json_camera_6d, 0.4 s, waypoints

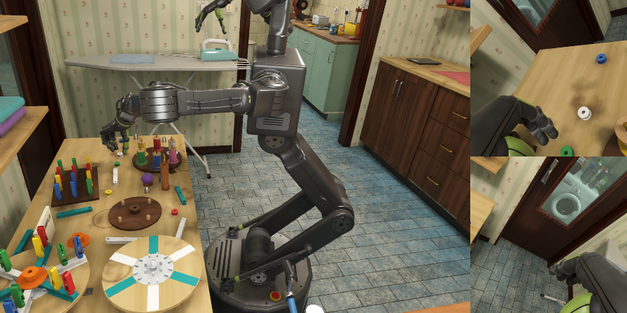R -105 -555 1464, -5 87 48, -100 -8 3, 96, tips 15 -12 123, 21 106 124, 4 106 125, -13 107 122, -28 104 102. L -421 -27 1210, -5 87 48, 89 26 -38, 31, tips 15 -24 125, 24 -70 126, 6 -70 125, -10 -40 66, -21 -39 59. Base. Camera 1437, 5 -87 -49
{"right": {"position": [-0.105, -0.555, 1.464], "rotation": [-0.062, 0.480, -0.875, -0.997, -0.076, 0.029], "gripper": 0.096, "thumb": [0.015, -0.012, 0.123], "index": [0.021, 0.106, 0.124], "middle": [0.004, 0.106, 0.125], "ring": [-0.013, 0.107, 0.122], "little": [-0.028, 0.104, 0.102]}, "left": {"position": [-0.421, -0.027, 1.210], "rotation": [0.452, -0.414, 0.790, 0.891, 0.256, -0.375], "gripper": 0.031, "thumb": [0.015, -0.024, 0.125], "index": [0.024, -0.070, 0.126], "middle": [0.006, -0.070, 0.125], "ring": [-0.010, -0.040, 0.066], "little": [-0.021, -0.039, 0.059]}, "base": [0.000, 0.000, 0.000]}

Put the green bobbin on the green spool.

{"right": {"position": [-0.106, -0.555, 1.464], "rotation": [-0.062, 0.481, -0.875, -0.997, -0.077, 0.028], "gripper": 0.096, "thumb": [0.015, -0.012, 0.123], "index": [0.021, 0.106, 0.124], "middle": [0.004, 0.106, 0.125], "ring": [-0.013, 0.107, 0.122], "little": [-0.028, 0.104, 0.102]}, "left": {"position": [-0.440, -0.004, 1.225], "rotation": [0.452, -0.412, 0.791, 0.891, 0.259, -0.374], "gripper": 0.031, "thumb": [0.015, -0.024, 0.125], "index": [0.024, -0.070, 0.126], "middle": [0.006, -0.070, 0.125], "ring": [-0.010, -0.041, 0.066], "little": [-0.021, -0.039, 0.059]}, "base": [-0.001, 0.000, 0.000]}
